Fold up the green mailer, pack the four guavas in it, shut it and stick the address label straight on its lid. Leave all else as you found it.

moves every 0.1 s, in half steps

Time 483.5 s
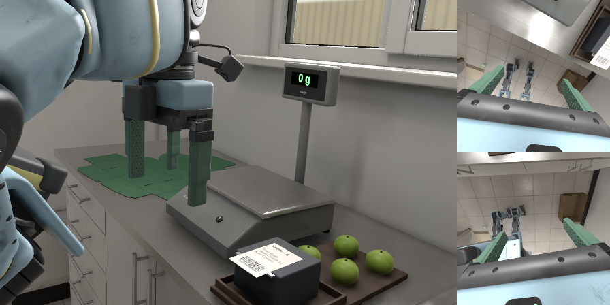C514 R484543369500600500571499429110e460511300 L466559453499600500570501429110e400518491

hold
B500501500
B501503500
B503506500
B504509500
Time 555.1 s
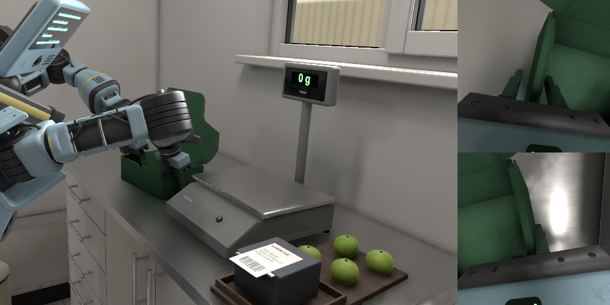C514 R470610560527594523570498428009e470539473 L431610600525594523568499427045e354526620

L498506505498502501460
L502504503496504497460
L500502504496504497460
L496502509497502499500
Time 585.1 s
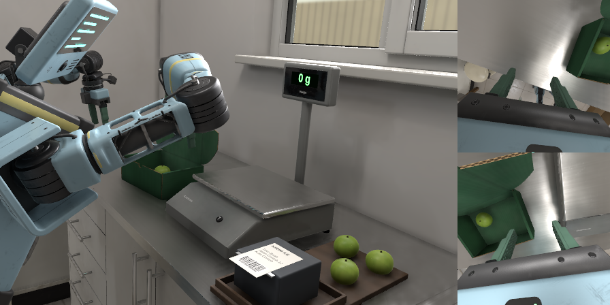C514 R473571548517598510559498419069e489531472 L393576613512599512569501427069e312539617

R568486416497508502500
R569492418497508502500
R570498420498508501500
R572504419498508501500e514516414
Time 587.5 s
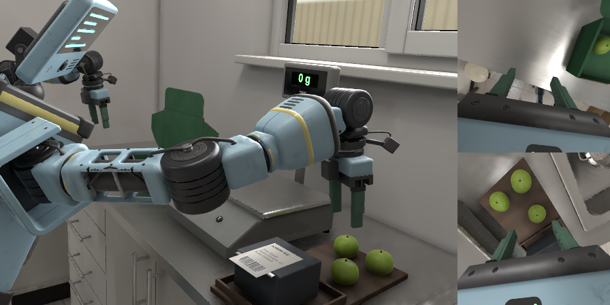C514 R563579444513599499525495403069e491551412 L393576613512599512569501427069e312539617

R521572479499502498500
R506560494
R501532502
R498510501
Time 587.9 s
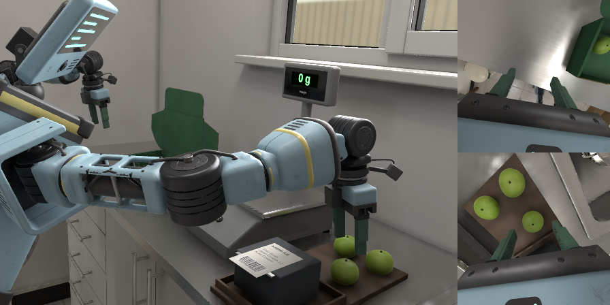C514 R565590443514599498525495403069e490555410 L393576613512599512569501427069e312539617

hold
hold
R501526502
R499552503e495506491
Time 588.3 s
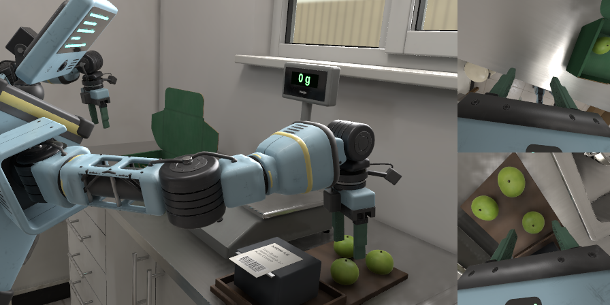C514 R565594443513599498525495403069e490556409 L393576613512599512569501427069e312539617

R498562501e496510489
R500554500
R499550498
R500540500
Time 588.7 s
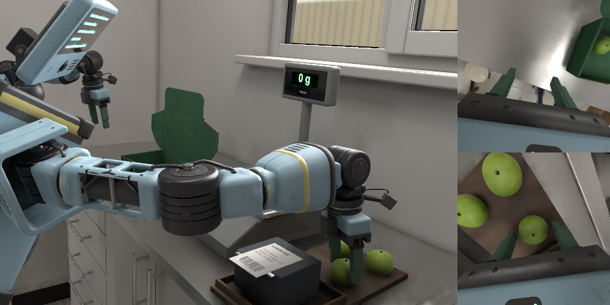C514 R565606443513599498525495403069e489559407 L393576613512599512569501427069e312539617

R500524500
hold
hold
hold
R500500500500500500497
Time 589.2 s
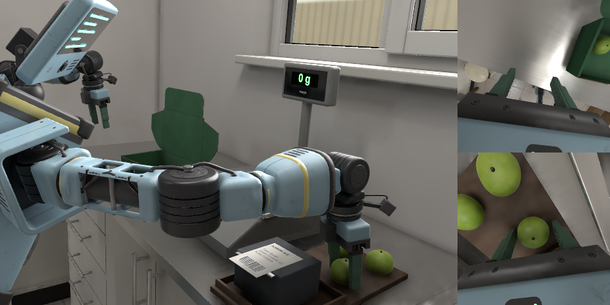C514 R565608443513599499525495403069e489560407 L393576613512599512569501427069e312539617

hold
R500500500500500500497
R500500500500500500497
R500500500500500500497
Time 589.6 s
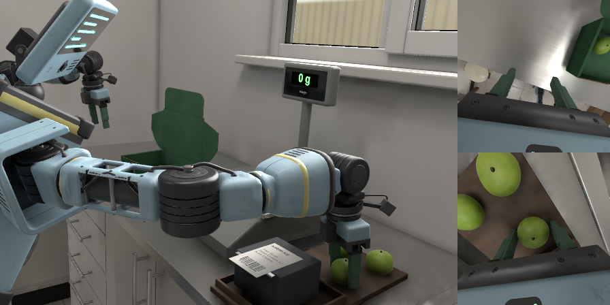C514 R565608443513599499525495403063e489560407 L393576613512599512569501427069e312539617

R500500500500500500497
R500500500500500500497
R500500500500500500497
R500500500500500500497
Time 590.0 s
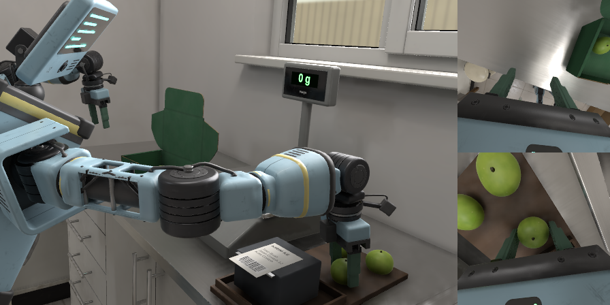C514 R565608443513599499525495403055e489560407 L393576613512599512569501427069e312539617

R500500500500500500497
R500500500500500500497
R500500500500500500497
hold
R500500500500500500497
R500500500500500500497
R500500500500500500497
R500500500500500500497
R500500500500500500497
hold
R500500500500500500497
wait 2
R500500500500500500497
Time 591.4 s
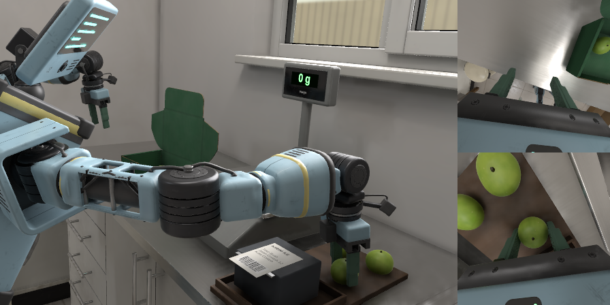C514 R565608443514599499525495403051e489560407 L393576613512599512569501427069e312539617

R499500503
hold
hold
hold
R500474500
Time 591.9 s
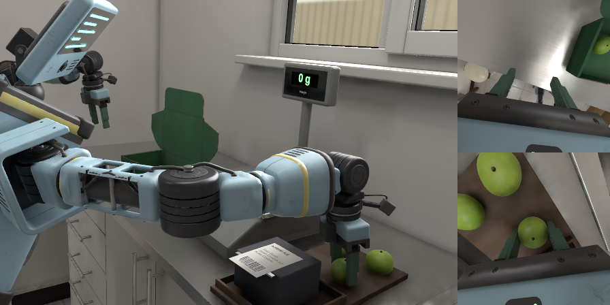C514 R565608443514599498525495403051e489560407 L393576613512599512569501427069e312539617

R500442500
R500416500
R499402503
R491398509
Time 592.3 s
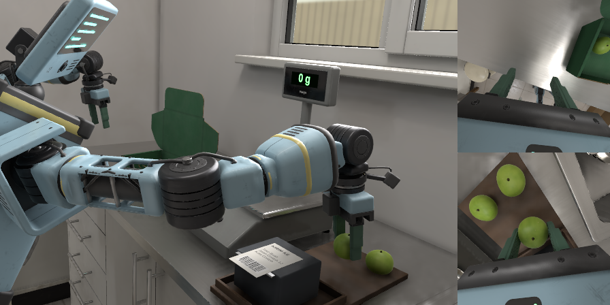C514 R565591443514599499525495403051e490556409 L393576613512599512569501427069e312539617

R482402521500498500500
R463428544500494500500
R443454566500492500500e497484499
R433478574500492500500e497492495
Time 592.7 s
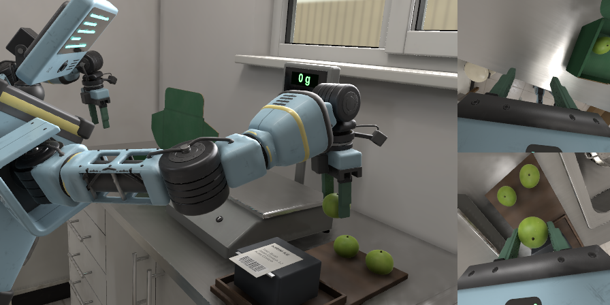C514 R557575452514599499528495404051e490551411 L393576613512599512569501427069e312539617

R429490578500492500500e499498498
R427498579501492502500e498496501
R428496581503492501500
R428496581503492501500
